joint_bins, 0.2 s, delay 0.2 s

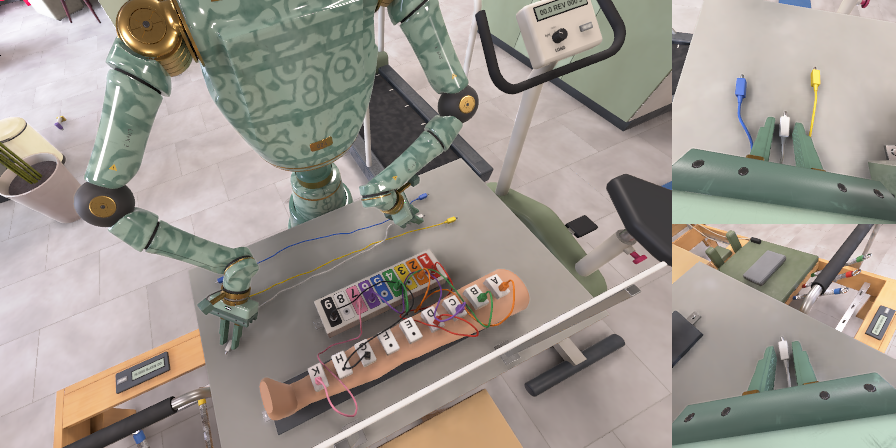R joints 51 46 -110 87 29 -81 -22, 413 -399 20, 50 -50 -71, -70 -71 0, 23. L joints 41 22 -99 88 74 -130 30, 297 215 17, 11 63 -77, 98 -18 0, 26. Torso joints 472. Base. Camera 716 -163 825, -52 15 -84, 40 91 -9

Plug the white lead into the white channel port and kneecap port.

128 128 128 128 128 128 128 0 128 128 128 128 128 128 128 0 128 128 128 128
